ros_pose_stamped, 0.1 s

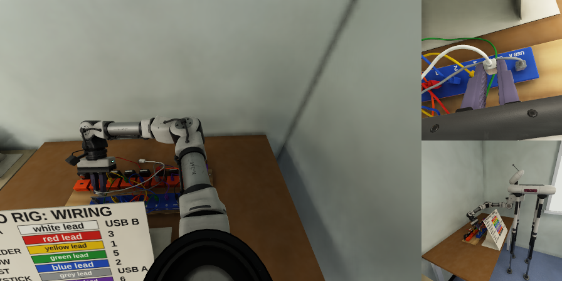R 550 399 921, -63 1 -77, 1 100 0, 15. Base. Camera 250 -3 1482, 69 -3 -72, -4 -100 0
pose: {position: {x: 0.5502, y: 0.3986, z: 0.9211}, orientation: {x: -0.004, y: -0.942, z: -0.003, w: 0.336}}
gripper: {position: 0.0147}
base: {forward: 0.0000, left: 0.0000, turn_left: 0.000}

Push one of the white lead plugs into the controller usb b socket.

pose: {position: {x: 0.5491, y: 0.4010, z: 0.8910}, orientation: {x: 0.000, y: -0.927, z: -0.002, w: 0.375}}
gripper: {position: 0.0000}
base: {forward: -0.0001, left: -0.0001, turn_left: 0.000}
